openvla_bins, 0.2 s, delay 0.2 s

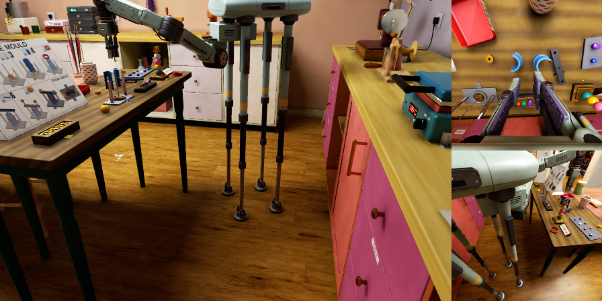R -565 -480 1575, 1 89 45, 27 -43 86, 24. Base. Camera 1285, -1 -90 -43

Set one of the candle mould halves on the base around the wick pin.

123 137 130 128 126 128 51 128 128 128
